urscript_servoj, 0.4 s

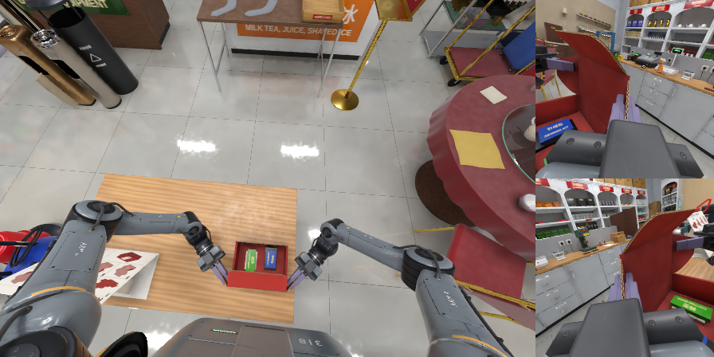R joints 33 32 -95 73 -73 52 -30, 104 -90 986, -74 67 0, 67 74 0, 7. L joints 48 40 -124 82 -39 65 -14, 98 153 986, -70 -72 0, -72 70 -1, 7. Torso joints 661. Base. Head 6 69. Camera 216 6 1768, 36 4 -93, 10 -100 0
servoj([0.5799, 0.5614, -1.6601, 1.2761, -1.2670, 0.9132, -0.5155]) # right
rq_move(237) # right
servoj([0.8335, 0.6950, -2.1682, 1.4323, -0.6889, 1.1409, -0.2526]) # left
rq_move(237) # left
set_torso([0.661])
set_base([0.000, 0.000, 0.0000])
set_head([0.0992, 1.2002])

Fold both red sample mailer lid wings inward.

servoj([0.3549, 0.7518, -1.4484, 1.4371, -1.0233, 0.8754, -0.3667]) # right
rq_move(255) # right
servoj([0.6034, 0.8997, -1.9413, 1.5150, -0.5090, 1.0790, -0.1506]) # left
rq_move(255) # left
set_base([0.000, 0.000, -0.0004])
